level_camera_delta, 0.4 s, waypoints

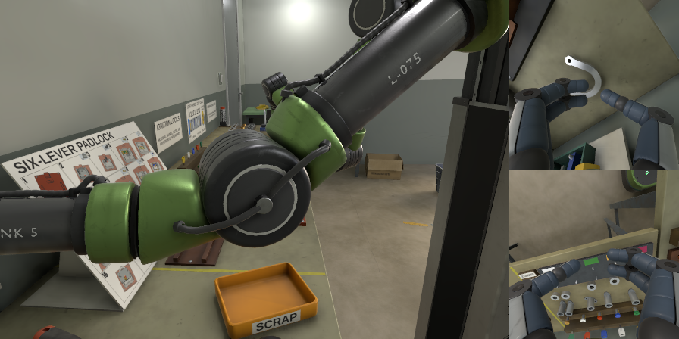R 88 264 1168, 0 100 0, -25 0 -97, 34, tips 0 -26 130, 12 25 131, -12 25 131. L -381 343 191, 9 99 6, -83 11 -55, 16, tips 0 17 130, 12 -16 130, -12 -16 130. Base. Camera 372, -1 30 95, 100 2 0

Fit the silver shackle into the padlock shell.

R500500500500500500499t500500501i500500500m500500500 L501509499500494500499t500501500i500500500m500500500 B500500500
